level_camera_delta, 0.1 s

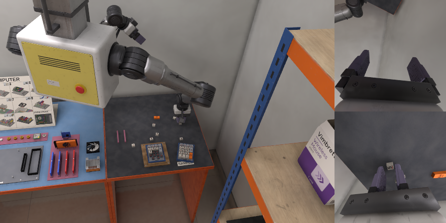R 165 1260 1226, 0 100 0, -99 0 -14, 25. L -101 781 1352, 61 74 28, -43 1 90, 94. Base. Camera 1298, 5 70 71, 100 -7 0

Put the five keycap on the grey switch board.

R501501501500500500500 L500500500 B500500500
